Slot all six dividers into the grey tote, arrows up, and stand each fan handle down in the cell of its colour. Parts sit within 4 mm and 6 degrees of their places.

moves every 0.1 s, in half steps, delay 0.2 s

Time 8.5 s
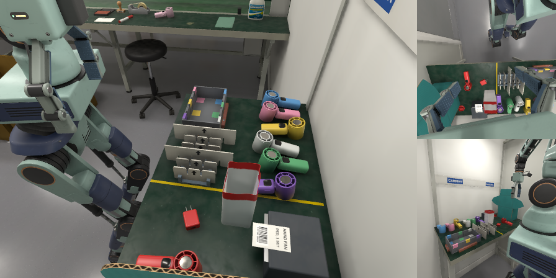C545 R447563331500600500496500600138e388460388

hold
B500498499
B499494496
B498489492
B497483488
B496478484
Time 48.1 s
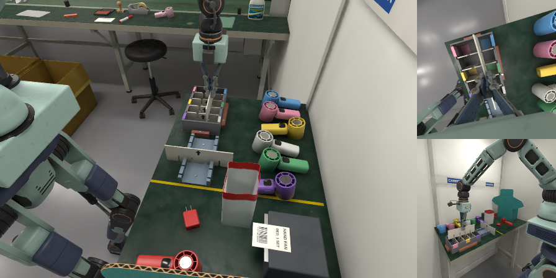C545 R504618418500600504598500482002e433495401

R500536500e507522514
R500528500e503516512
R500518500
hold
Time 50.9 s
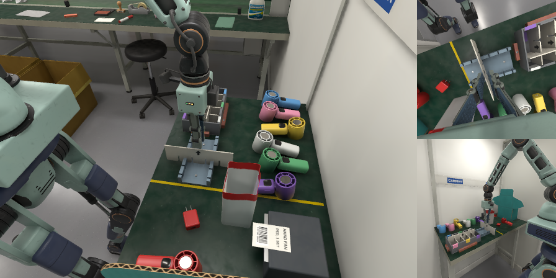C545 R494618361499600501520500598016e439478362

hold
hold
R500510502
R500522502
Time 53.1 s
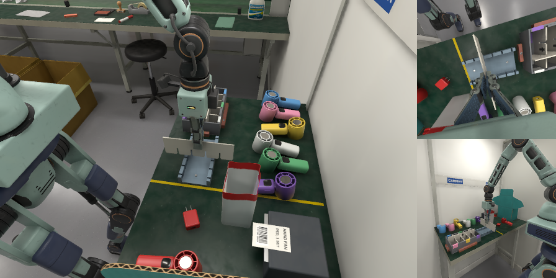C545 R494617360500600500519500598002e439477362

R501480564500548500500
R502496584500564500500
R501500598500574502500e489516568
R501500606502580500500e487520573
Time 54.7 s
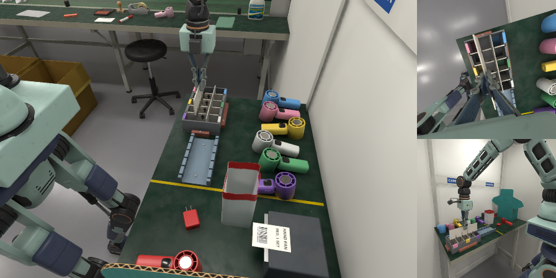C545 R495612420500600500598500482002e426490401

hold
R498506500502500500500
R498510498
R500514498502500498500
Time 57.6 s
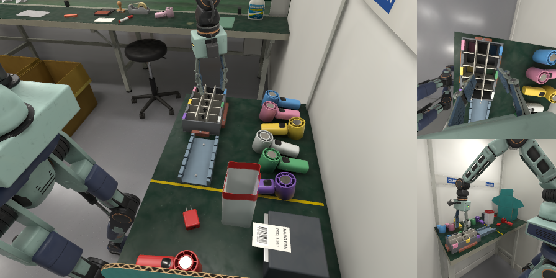C545 R507613421506600505595492530062e433491396

R608504509499412476500
R610508511495412472500
R608510511493412470500
R596510512491414470500
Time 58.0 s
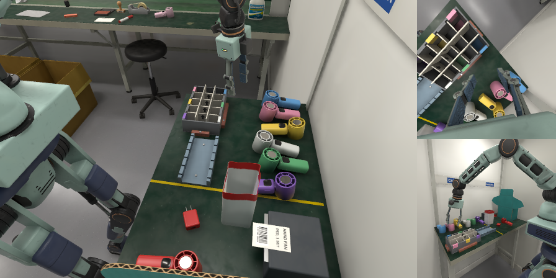C545 R532613423518598513547480586062e449499387

R588508510489416469500
R572506509487422471500
R556506511487432475500
R538512510491458484500
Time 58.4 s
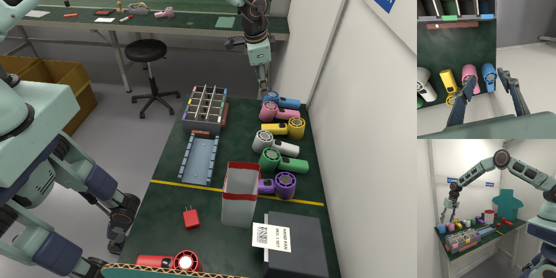C545 R551615425528594519483485597062e459509381

R520518507496482492500
R508514504
R502506502
hold
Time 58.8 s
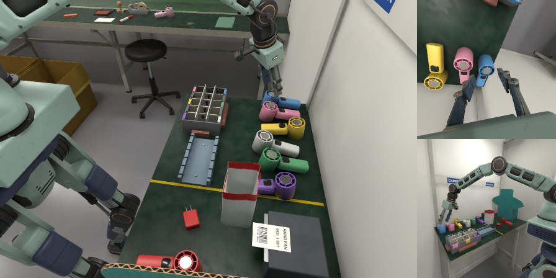C545 R556618426531593521463491592062e462514379

hold
R502512502
R506524506
R510536508
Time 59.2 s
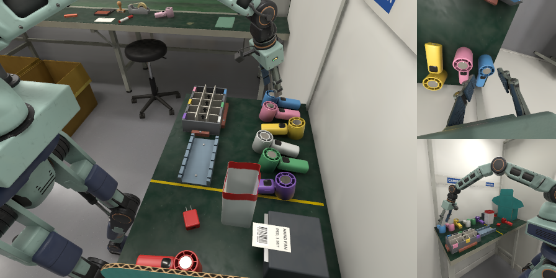C545 R557619427531593521463491592062e463515380

R514540511
R512538509
R510528506500500498478
R506512502
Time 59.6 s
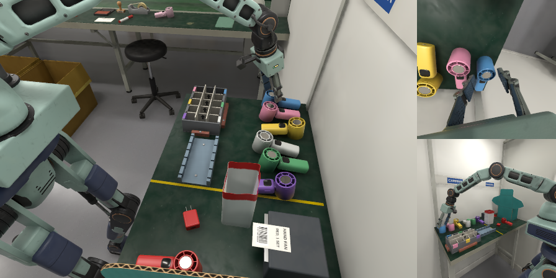C545 R559626429531593521463491592062e465521381

R502500500
hold
hold
hold
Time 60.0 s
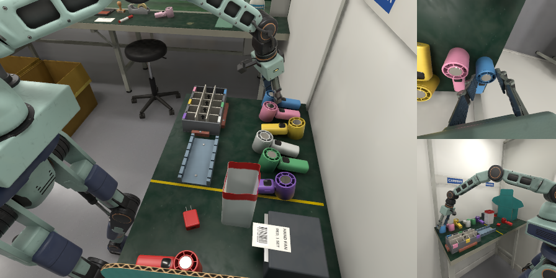C545 R560629429531593521463491592049e465525382

R500486500500498500500
R498472502498494498500
R486462501488480491500
R474460505477462481500
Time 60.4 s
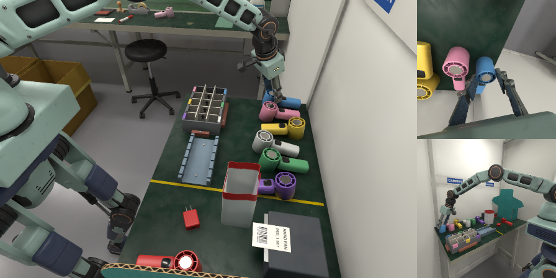C545 R560626429532592521461492592049e465523381

R464464508465446474500
R453470510455434470500
R447472510449432470500e431442557
R444470509445434471500
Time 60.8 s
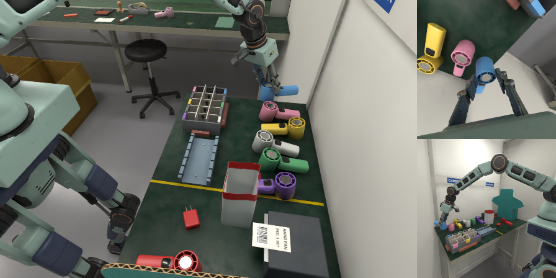C545 R554619430539591515435516575049e459513384

R444468509441438475500
R442468509437438475500
R438466509433440477500
R437466511431444481500
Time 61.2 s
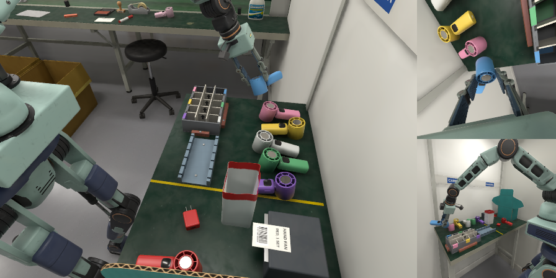C545 R540612432555583500417555513049e438500400

R440466509429446485500
R442468509427448487500
R442468509424452488500
R442470509422454492500
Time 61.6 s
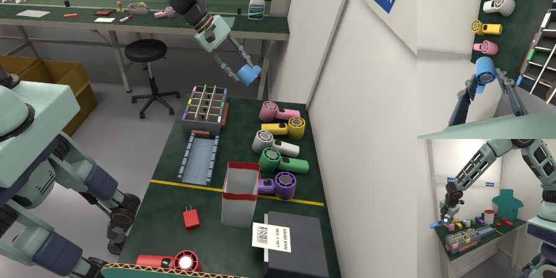C545 R528605434566574487429556456049e423497410

R445472509420456496500
R449474510418458500500e455512524
R452476508418462504500
R456478508420464506500
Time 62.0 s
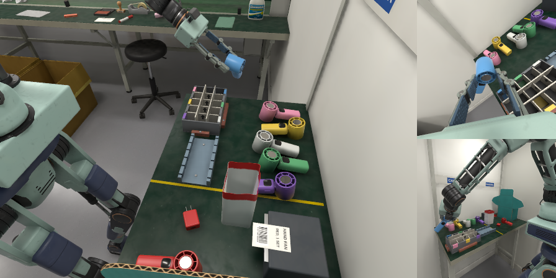C545 R515598437577557471459511410049e407499418

R462484506428470509500
R470492505440476507500
R482506503462486506500
R492516502484494503500
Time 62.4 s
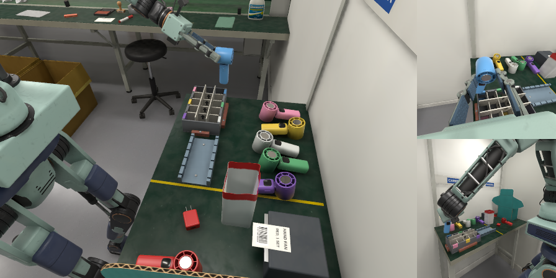C545 R506594438582544463481459411049e403501421

R498514502
R500504500500500500500
hold
hold
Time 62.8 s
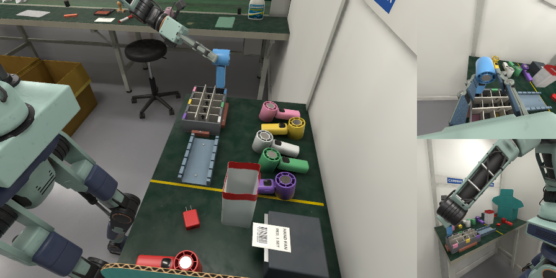C545 R505596438582542462484452414049e403504422

R498508502
R496516502500498500500
R496522502
R498522500
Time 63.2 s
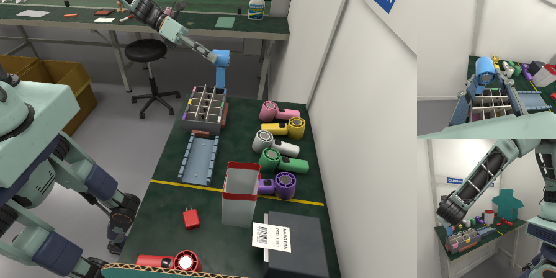C545 R505598439582542462485452414049e403504423

R500524502
R500526500
R500534500
R500542500
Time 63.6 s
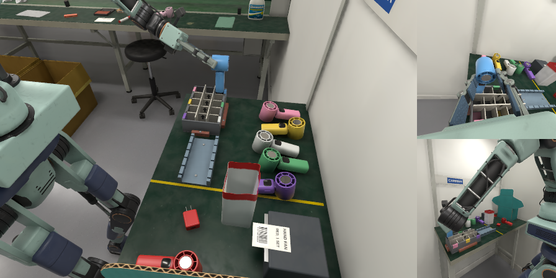C545 R505603439582542462485452414049e403508425

R500546500
R500540500
R500530500
R500518500
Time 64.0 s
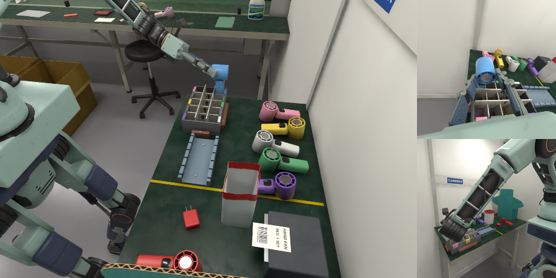C545 R505612439582542462485452414049e404513427

R498508500
R498502500500500500513
hold
hold
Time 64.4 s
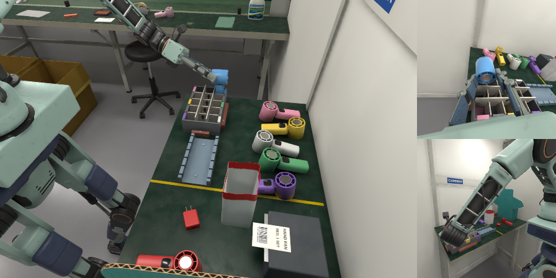C545 R505615439583542462485452414049e404517428

hold
hold
hold
hold
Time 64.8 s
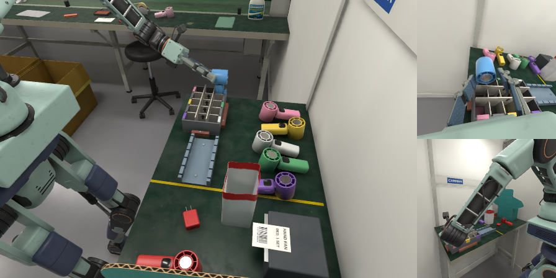C545 R505615439582542462485452414062e404517428

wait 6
R502488506
R501472512504502500500
R505460512518508499500e497470488
R512456505536518496500
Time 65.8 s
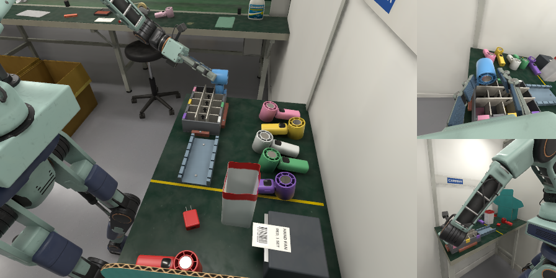C545 R505612440582542462484453413062e404515428

R519462485556530495500
R524474467572540493500
R526480455578548494500
R526484449578554496500
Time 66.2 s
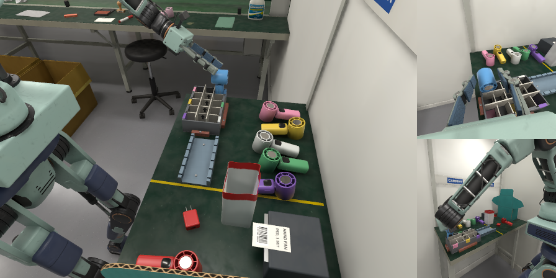C545 R508605437577553465464490407062e406505422

R529486443576556498500
R531488437572558499500
R533490429570564503500
R534494421566566505500
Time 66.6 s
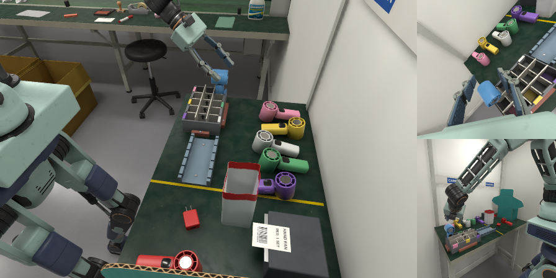C545 R513602427567568469435534432062e410496415

R538498412562568507500
R539504404558570509500
R541510400554574511500
R541516400550574510500
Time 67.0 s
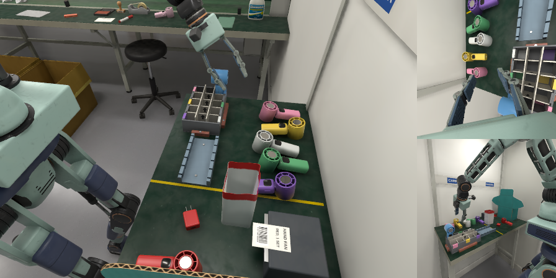C545 R521601410551583477414551494062e421487401

R541520400545576512500
R543522400541580514500
R543526404537582514500
R542530406535584516500e569538447
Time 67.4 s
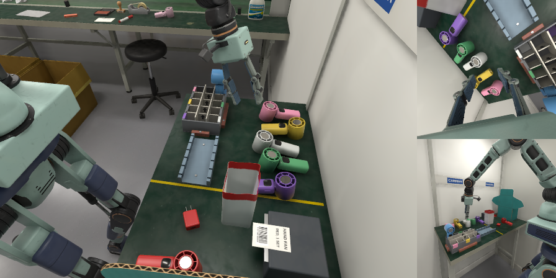C545 R531605385530594486430532564062e440486380

R540532410529584515500e568550453
R540534414525584515500e566558455
R534534425519574515500
R527532441513558513500
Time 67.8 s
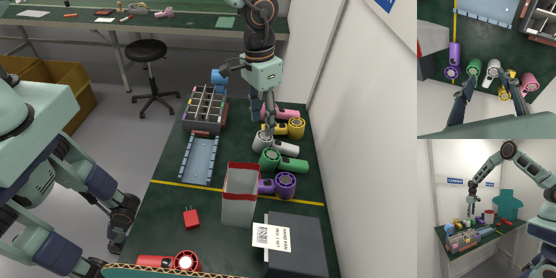C545 R539611368514599494475510596062e452493372

R518530465508536508500
R509526482502516502500
R502516498500504500500
hold
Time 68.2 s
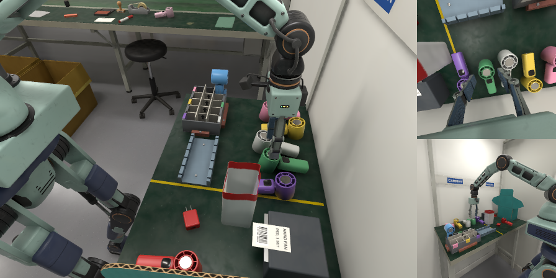C545 R544619356504600499513500599062e463506364

R500500500
hold
R500502500
R502512500
R502524500498500500500
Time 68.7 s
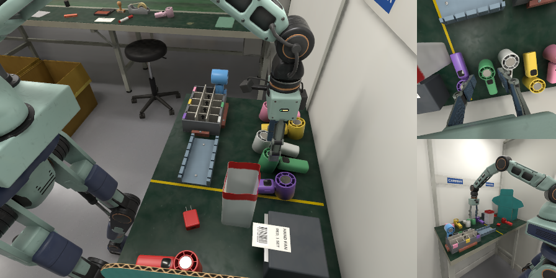C545 R544619357505600499513500599062e463506364

R502538500
R502544500498498500500
R502538500
R502530500500500500478
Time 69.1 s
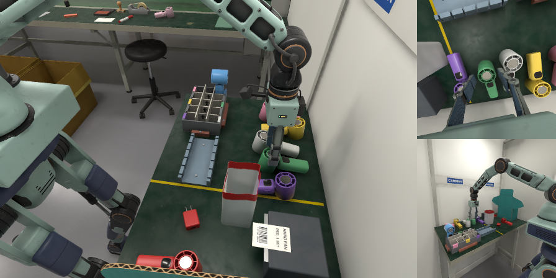C545 R544626357504600498512501599062e465510365

hold
hold
hold
R500498500
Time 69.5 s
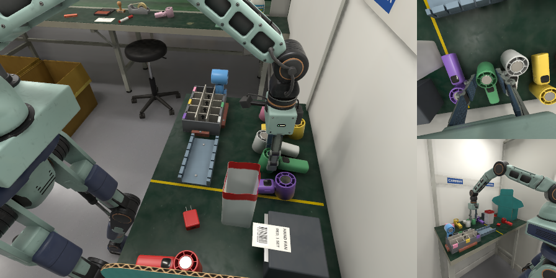C545 R544630357504600498512502599050e467513365

hold
hold
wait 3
Re501494482
Re501490468
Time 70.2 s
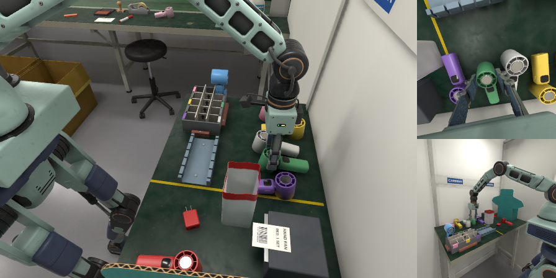C545 R544630357504600498512501599050e467513365

R500498498e502490466
R500494500e501492468
R502482500498498498500
R498466502498492496500
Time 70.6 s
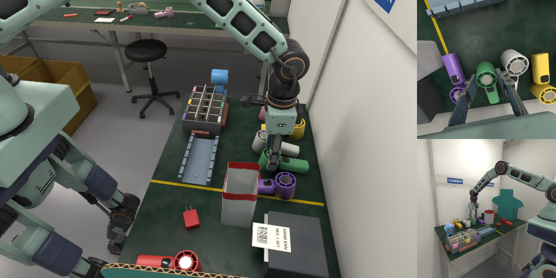C545 R544630356504600498512502599050e467511360

R489448514496472492500
R481438521493450486500
R475432529485430481500
R468434533479418479500
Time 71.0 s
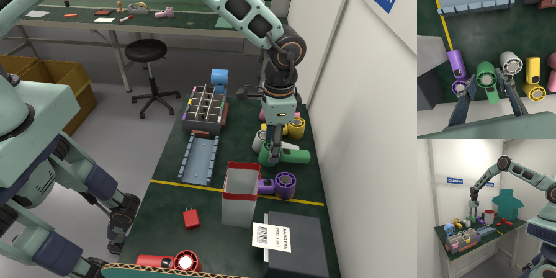C545 R542620359512599496492504600050e461500358

R466438540475414477500
R466442546469416477500
R463448554463420476500
R461454558461424476500
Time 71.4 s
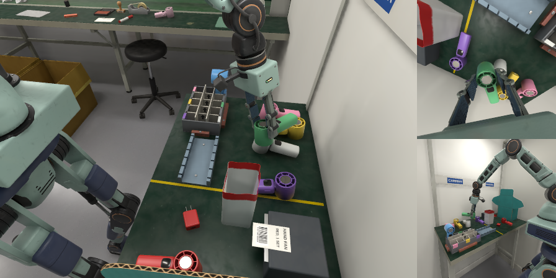C545 R535606367533594492438528574050e446483362

R459462562459430478500e425466563
R461468562459438478500e429480569
R465480558459446480500e432494581
R467486557459454480500e434506587
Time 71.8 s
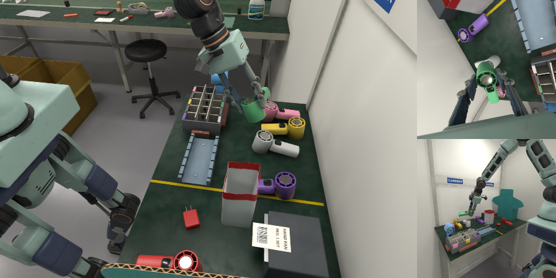C545 R527598380554584488419555521050e429475375

R469490555459456480500e430518595
R465492560453454480500e430524589
R456494576441448475500
R454494584429446471500
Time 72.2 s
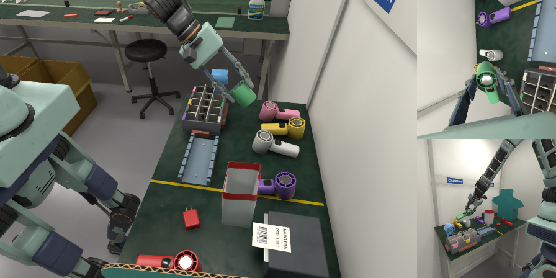C545 R520595392569571485428564474050e415478394

R454496580423450470500e434556587
R455496570419454472500e428570591
R455496562417460472500
R462498552421468476500
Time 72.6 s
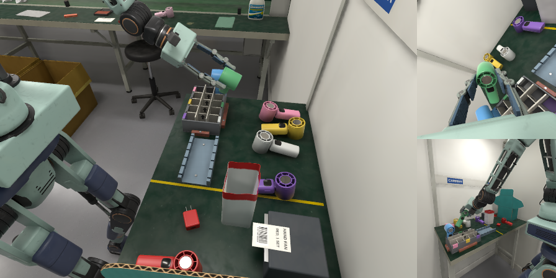C545 R510594409588545482461544420050e400489412

R468502543431478481500
R481508525453488486500
R489518514476494491500
R496518504492498498500
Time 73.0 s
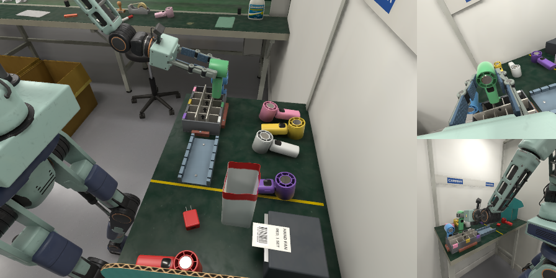C545 R503594418596522481480502402050e389504424

R498510500
R500502500
hold
hold
